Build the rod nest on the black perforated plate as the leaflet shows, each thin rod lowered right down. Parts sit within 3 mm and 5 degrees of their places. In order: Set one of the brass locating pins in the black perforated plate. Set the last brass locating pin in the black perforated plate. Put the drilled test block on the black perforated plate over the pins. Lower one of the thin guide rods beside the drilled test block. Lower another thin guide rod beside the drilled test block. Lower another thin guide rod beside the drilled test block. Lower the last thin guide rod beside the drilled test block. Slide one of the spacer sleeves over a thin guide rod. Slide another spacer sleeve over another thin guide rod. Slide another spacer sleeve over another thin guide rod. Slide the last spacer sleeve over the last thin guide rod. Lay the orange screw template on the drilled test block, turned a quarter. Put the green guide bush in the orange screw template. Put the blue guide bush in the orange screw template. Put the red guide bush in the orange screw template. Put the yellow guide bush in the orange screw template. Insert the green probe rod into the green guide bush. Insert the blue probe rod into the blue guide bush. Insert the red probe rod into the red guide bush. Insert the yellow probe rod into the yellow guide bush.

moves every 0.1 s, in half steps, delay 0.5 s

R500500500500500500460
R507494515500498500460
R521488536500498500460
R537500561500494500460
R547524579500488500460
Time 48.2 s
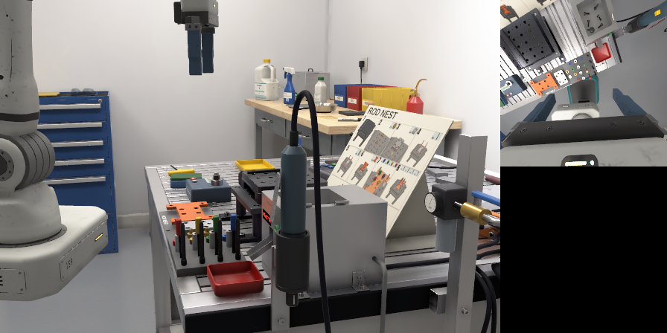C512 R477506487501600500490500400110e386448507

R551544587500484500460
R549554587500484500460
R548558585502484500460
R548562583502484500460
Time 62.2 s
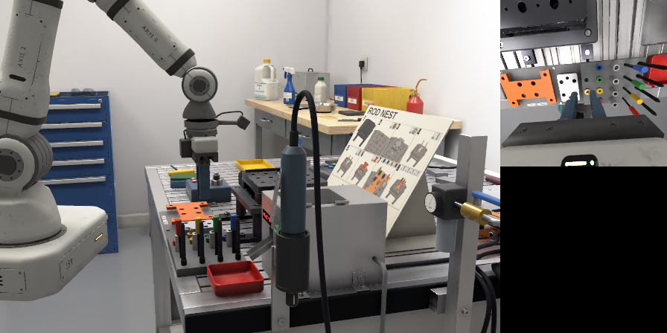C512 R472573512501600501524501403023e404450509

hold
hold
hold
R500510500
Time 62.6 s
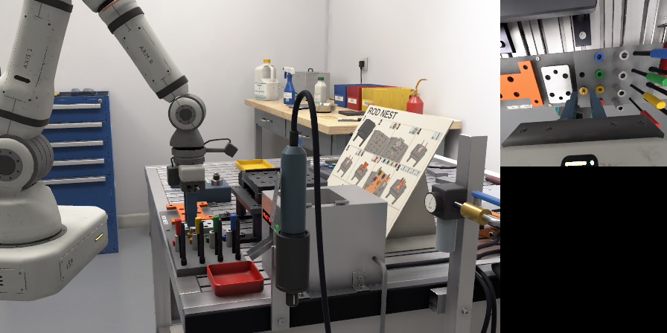C512 R467584509501600501524500403023e409452508

R500522500
R500526500
R500522500
R500516500
R500510500
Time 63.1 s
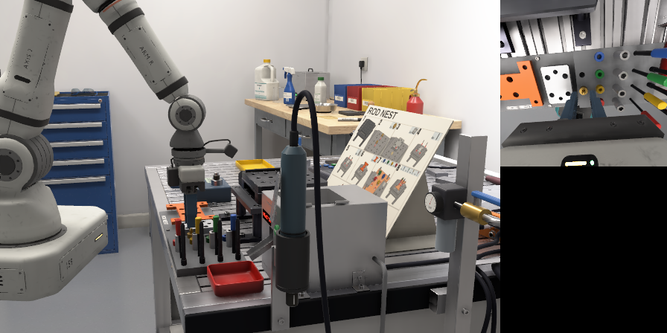C512 R467585509501600500524500403023e410452508

hold
hold
R500500500500500500477
hold
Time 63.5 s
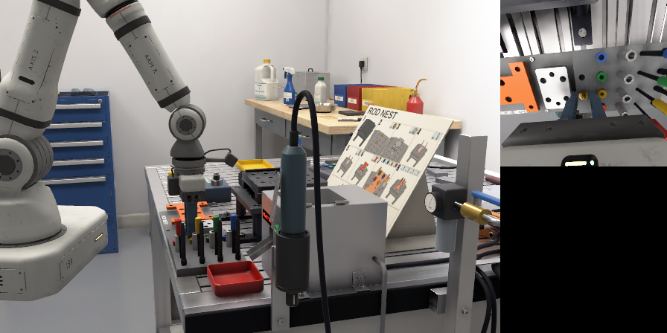C512 R467590509501600500524500403023e415454508

hold
hold
R500496500
R500470500
R503440503
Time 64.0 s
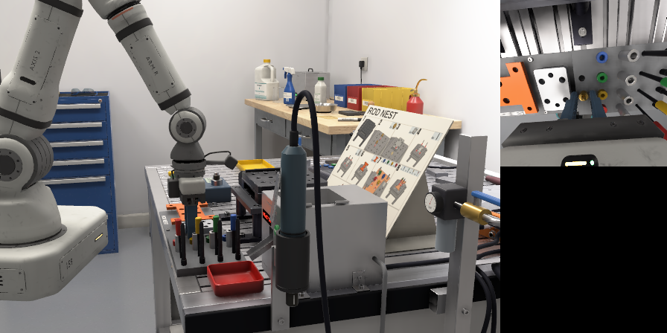C512 R467591509501600500524500403023e416454508

R518418514
R539412526
R560420537
R572430547
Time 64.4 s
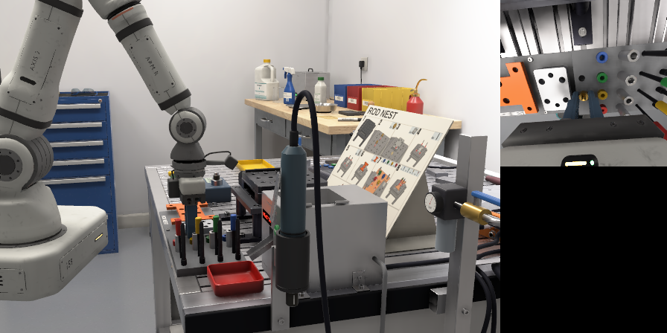C512 R467590509501600500524500403017e416454508

R578442554
R583450557
R585458558
R587466558
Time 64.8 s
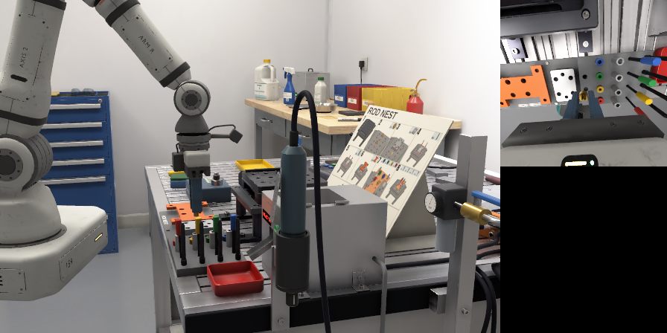C512 R471575512501600500524500403017e405451509

R587480558
R582496555
R561516541
R534530523
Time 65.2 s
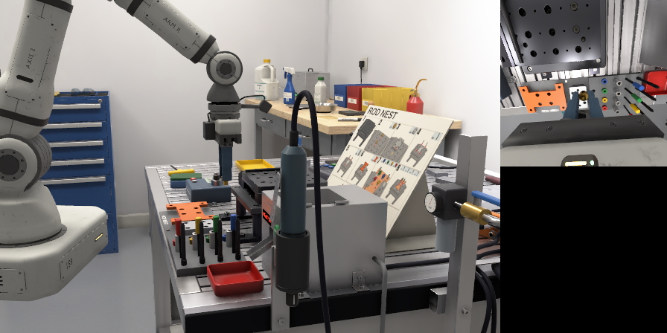C512 R487562523500600500524500403017e410452512

R512522507
hold
hold
hold
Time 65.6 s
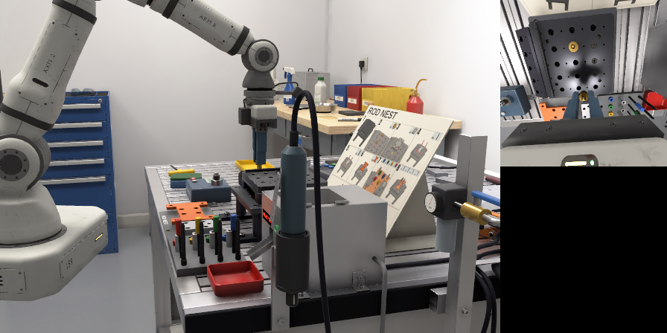C512 R504557534500600500524500403017e424458517

R500504500
R500508500
R500510500
R500510500
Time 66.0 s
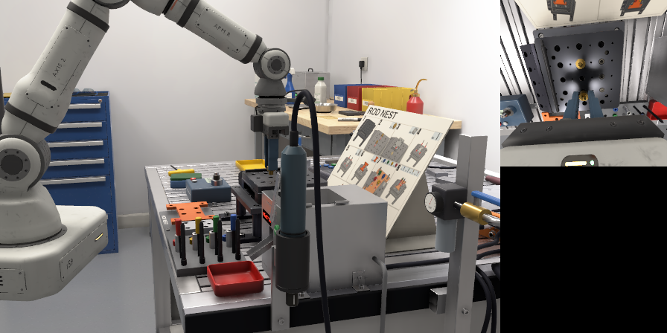C512 R510561539500600501524501403017e429461519

R498510500
R500512500
R500510500
R500508500
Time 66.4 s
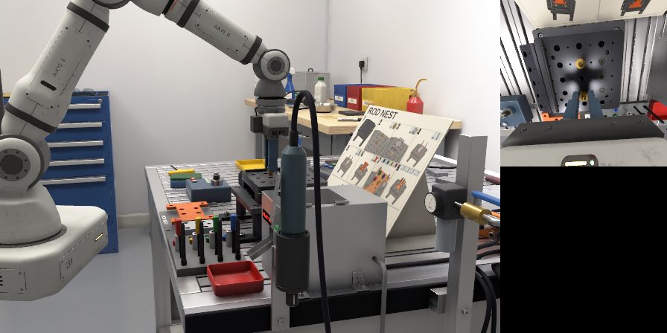C512 R510562539500600501524501403017e430461519

hold
hold
R500502500500500500510
R500502500500500500506
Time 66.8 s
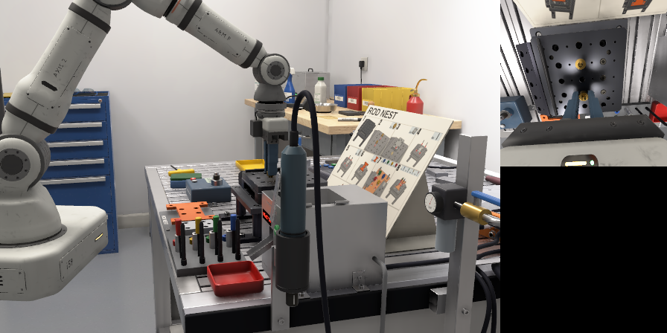C512 R510564539500600501524501403017e430462520

hold
hold
R489488496500500500540
R471464490500500500540
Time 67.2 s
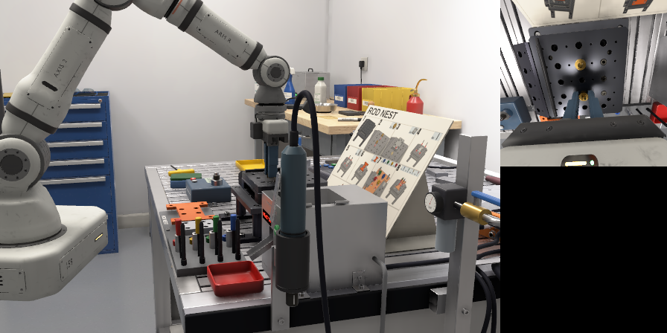C512 R510565539501600501524501403017e431462520

R444458480500500500540
R417476468500500500535
R401504463
R399524462
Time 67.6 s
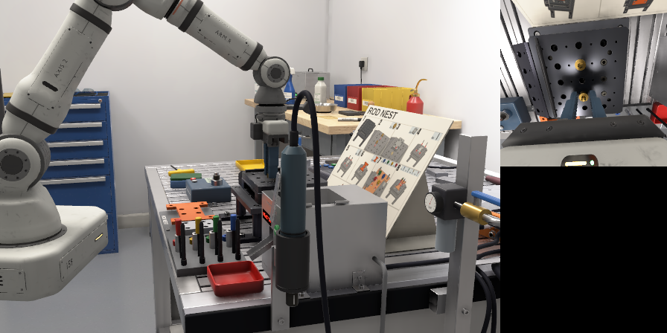C512 R510565539500600501524501403023e431462520

R404540465
R410556467
R421570471
R435582476
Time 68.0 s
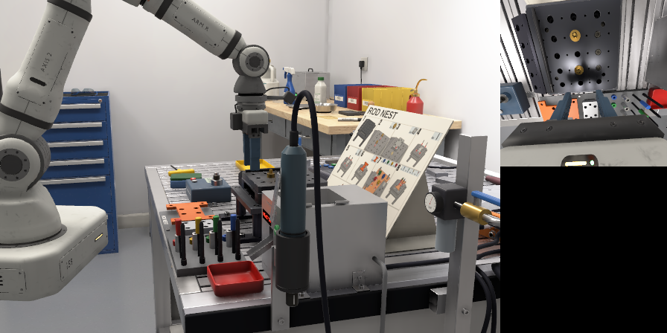C512 R496560534501600501524501403051e419456517

R455582484
R475568491
R491542498
R498518499
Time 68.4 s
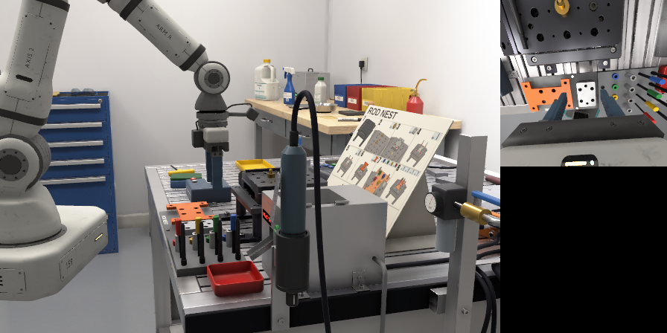C512 R476570526501600501524501403064e407451513

hold
R500498500
hold
hold
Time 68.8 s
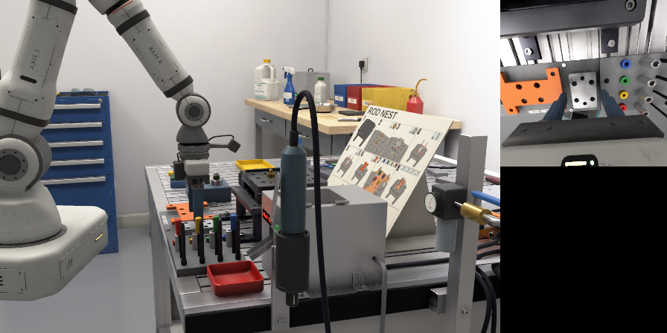C512 R468585523500600501524500403064e411453513

R500508500
R502514500
R502516500
R500514500
R498512500
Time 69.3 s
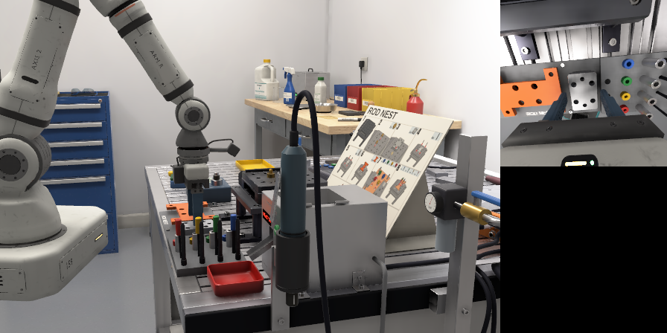C512 R468586523500600500524500403064e413453513

R500508502
R500504500
hold
hold
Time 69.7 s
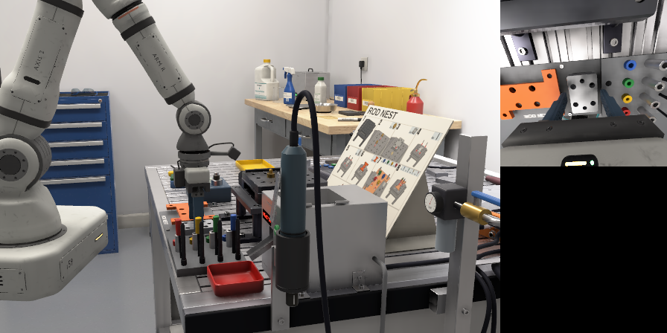C512 R468588523500600500524500403064e415454514

R500500500500500500460
R500500500500500500460
R500498500500500500460
R500498500500500500460
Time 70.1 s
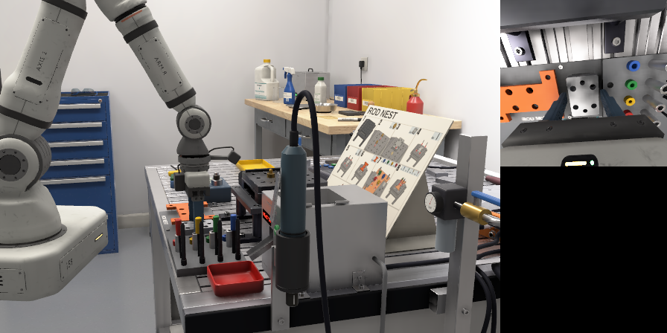C512 R468591523500600500524500403064e417455514

R500500500500500500490
R500500500500500500490
R500494500500500500490
R502470501
R507444503
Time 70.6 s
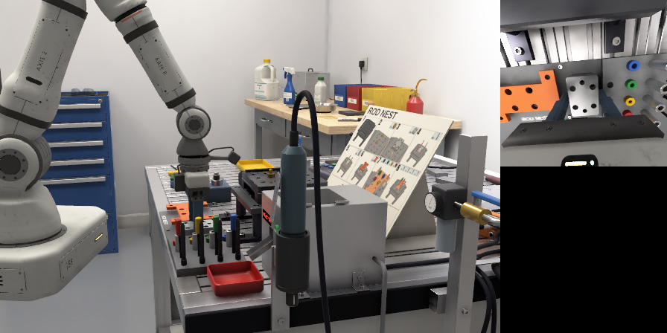C512 R468591523500600500524500403056e417455514

R518420506
R531410511
R545412516
R556418520
R567428524
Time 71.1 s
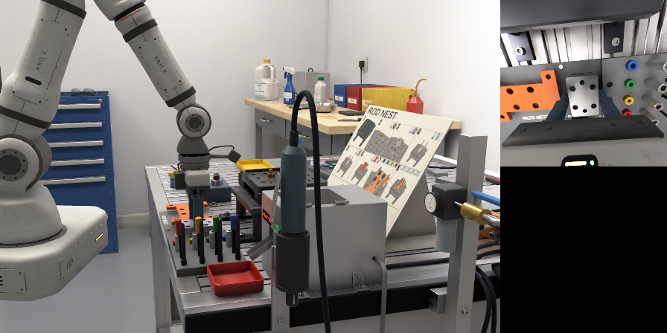C512 R468590523500600500524500403056e415454514

R576438526
R582448528
R585456530
R587466531
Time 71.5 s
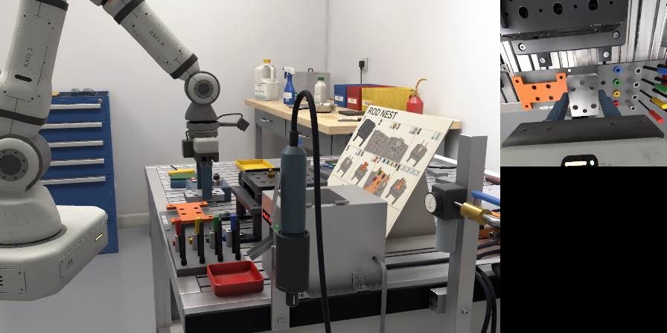C512 R474571525500600501524500403056e406451513

R592478532
R589496531
R582512528
R556526520
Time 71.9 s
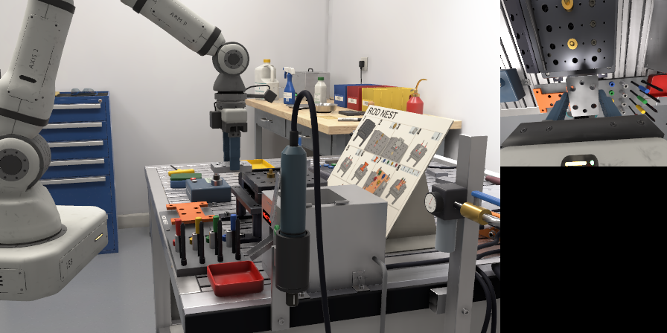C512 R490557531500600500524500403056e411453514

R529532510
R509520502
hold
hold
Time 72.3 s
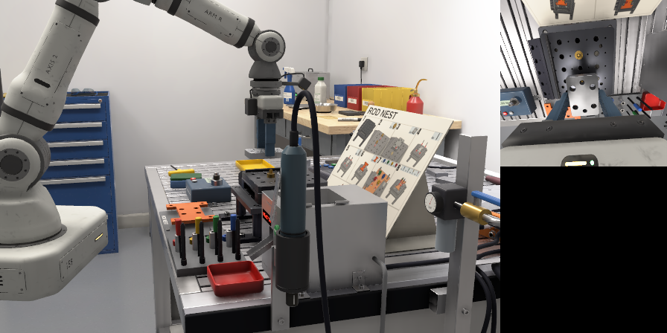C512 R509552538500600500524501403056e426459518

hold
hold
R500504500
R500508500
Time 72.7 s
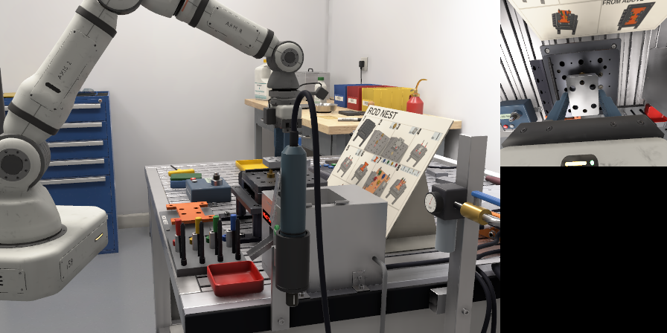C512 R518558540500600501524501403056e434464520

R500510500
R500508500
R498510500
R498512500
R500510500
R500508500
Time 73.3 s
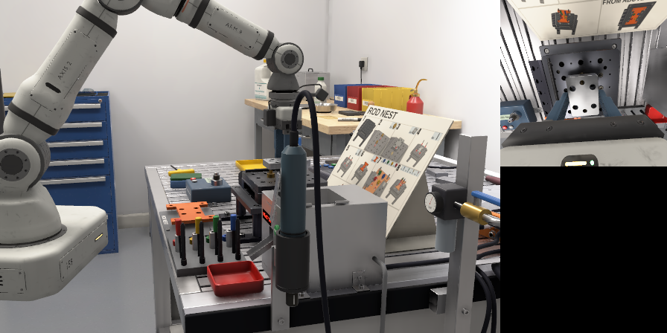C512 R518559540500600501524501403056e434464521

hold
hold
hold
R500502500500500500510
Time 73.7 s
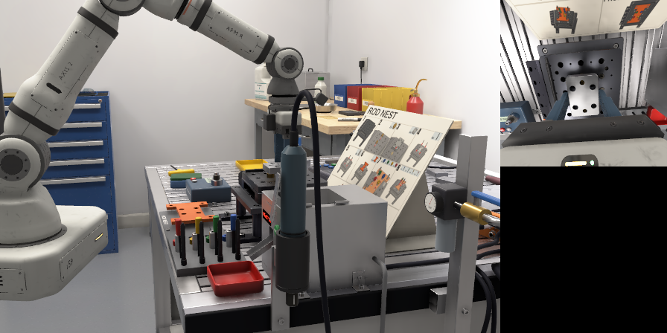C512 R518561540500600501524501403056e435465521

R500502500500500500508
hold
hold
R497482497
R495456489
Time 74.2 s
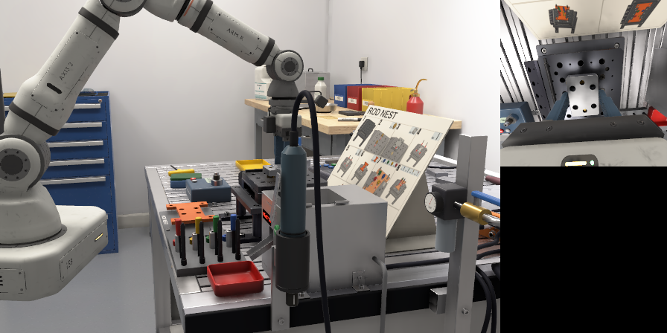C512 R518562540500600501524501403056e435465521

R487434470500500500460
R477428446500500500460
R468434425500500500461
R464448414
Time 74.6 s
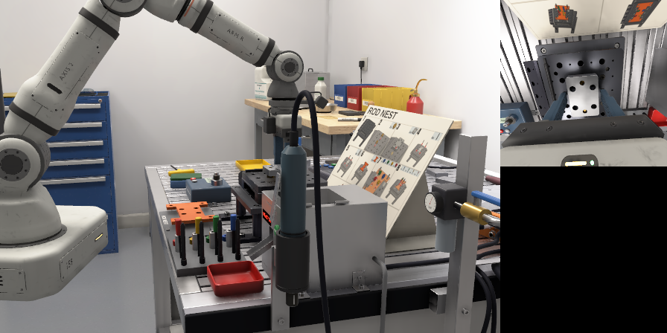C512 R517562540500600501524501403064e435465521

R462464408
R460476405
R459488401
R459498401
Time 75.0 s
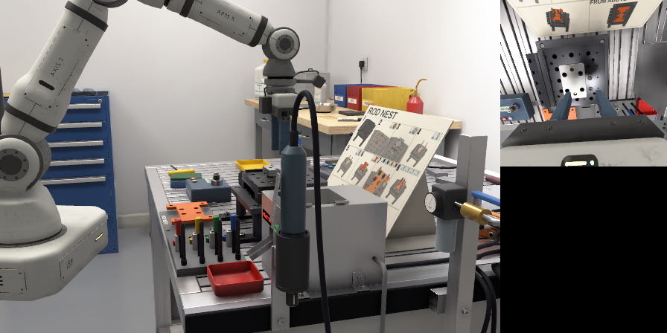C512 R514549532501600501524501403042e429461517

R459512403
R460524405
R463540410
R467558419
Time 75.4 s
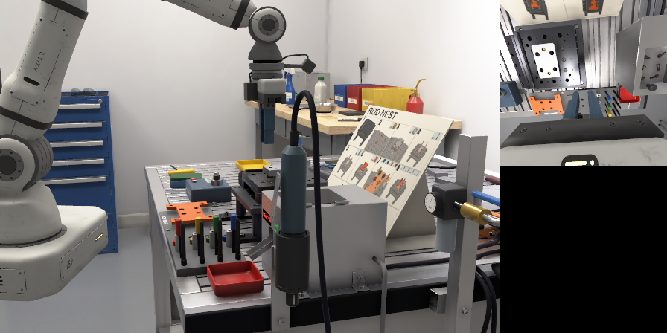C512 R507542515501600501524501403016e418455510

R475576436
R482588457
R490584476
R496564491
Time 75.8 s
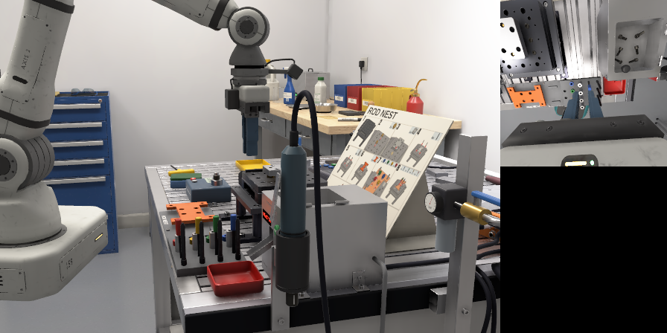C512 R497545491501600501524501403016e412453504

R500540498
hold
R500502500
hold
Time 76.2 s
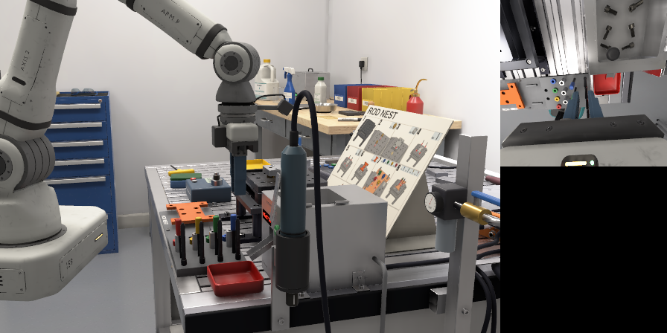C512 R492559480501600501524501403016e415454499

hold
R500512502
R500526502
R500532500
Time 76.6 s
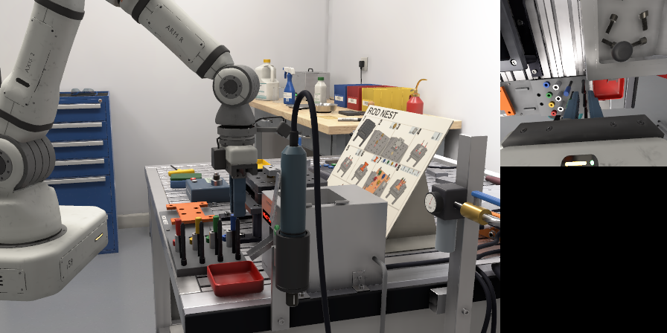C512 R492569479500600500524500403016e419456498

R500530500
R500520500
R500510500
R500504500
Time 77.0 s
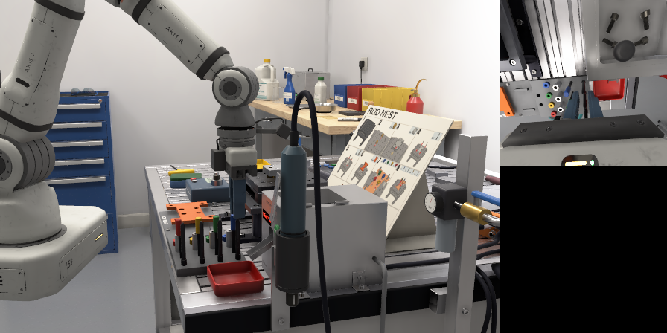C512 R492571479501600500524500403016e420456498

hold
R500500500500500500484
hold
hold
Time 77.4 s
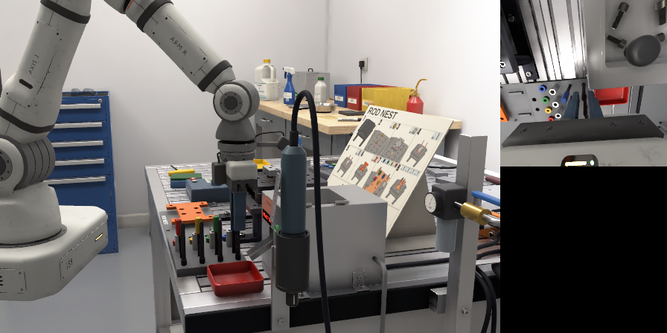C512 R492576479501600500524500403016e423458497

hold
hold
hold
R500494500
R500468500
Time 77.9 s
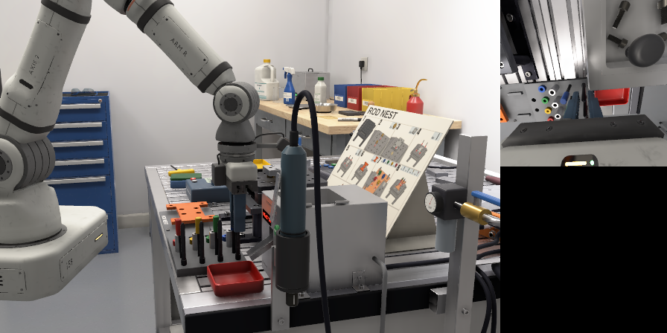C512 R492577479500600500524500403011e423458497

R501440504
R512420524
R524414550
R534420568
R538428577
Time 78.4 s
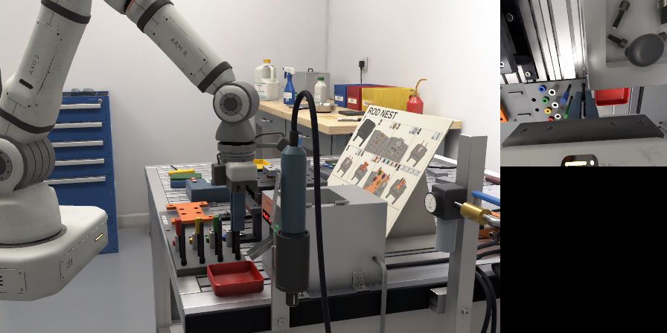C512 R492576479500600500524500403007e423458497

R542438585
R545444588
R545448590
R546452592
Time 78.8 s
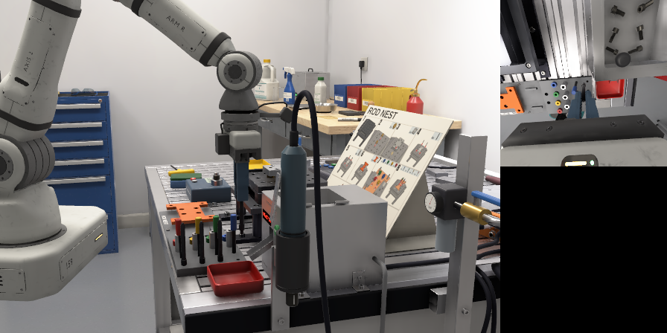C512 R495561484501600500524500403007e416455500

R546456594
R549462596
R549468597
R550476599
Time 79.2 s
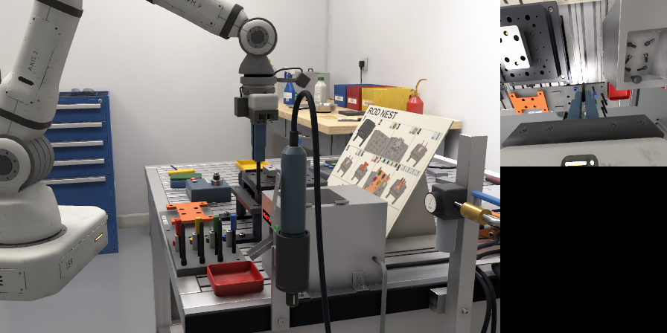C512 R504547502500600500524500403007e417454506

R550488599
R549504597
R545532588
R537554573
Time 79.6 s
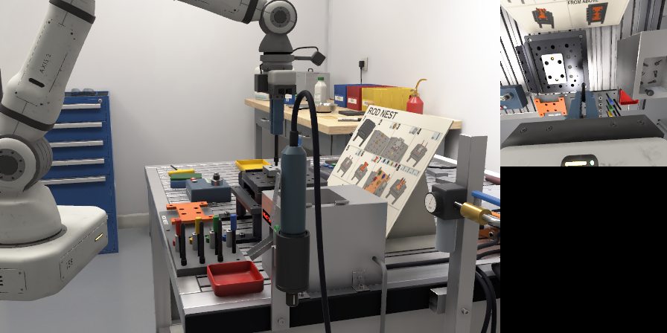C512 R512538519500600500524500403007e424457512

R522560544
R508550519
R501528504
R500510500
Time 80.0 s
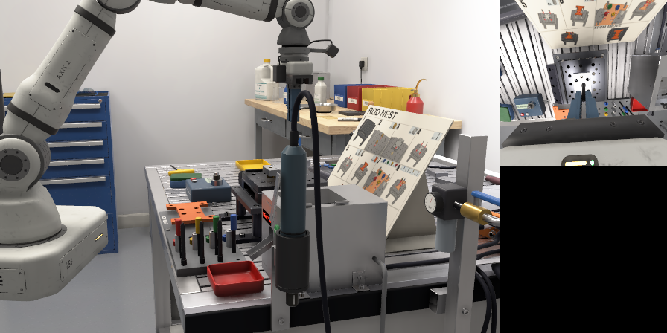C512 R523534540500600500524500403007e435465521

hold
hold
hold
hold
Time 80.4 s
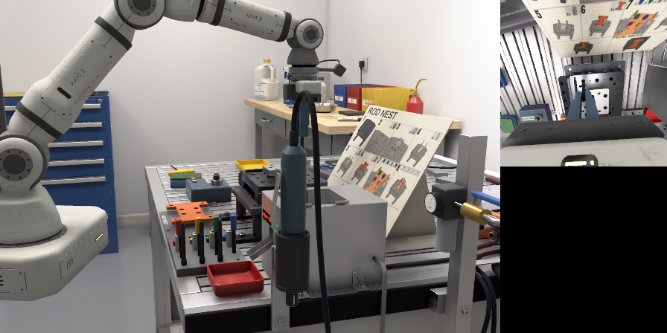C512 R530546554500600500524500403007e442471527

R500504500
R500508500
R498510500
R498510500
R500510500
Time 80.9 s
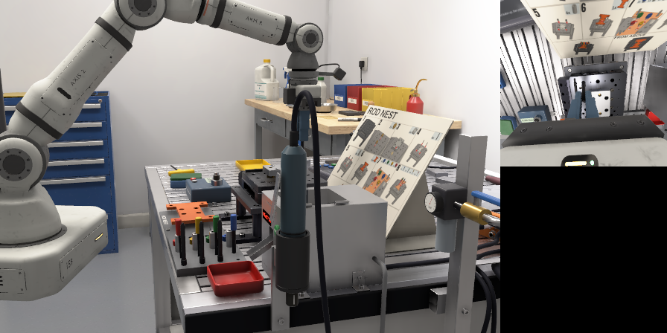C512 R530547554500600501524501403007e442471527

R500514500
R500516500
R500518500
R500514500
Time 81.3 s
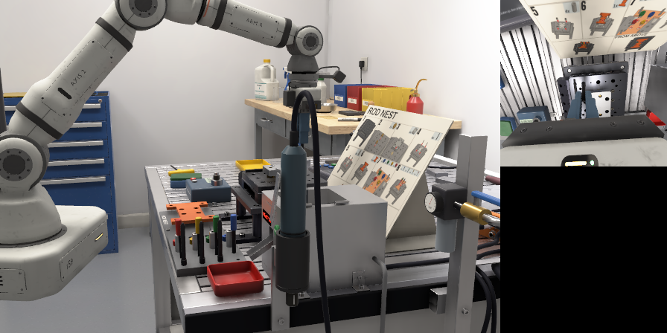C512 R530549554500600501524501403007e443472527

R500510500
hold
hold
R500502500500500500510
